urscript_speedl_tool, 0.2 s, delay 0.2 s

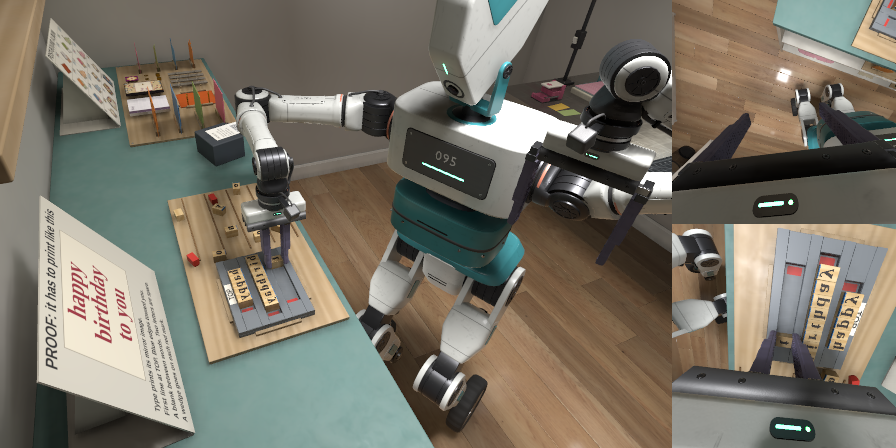R -105 734 762, 0 100 0, -91 0 -41, 29. L 366 444 538, 0 100 0, -77 0 64, 128. Base. Camera 779, 3 63 77, 100 -5 0

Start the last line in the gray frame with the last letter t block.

speedl(in_tool([-0.003, -0.001, 0.001, 0.00, 0.00, 0.00]), a=5) # right
rq_move(168) # right
speedl(in_tool([0.000, 0.000, 0.000, 0.00, 0.00, 0.00]), a=5) # left
rq_move(0) # left
set_base([0.000, 0.000, 0.00])
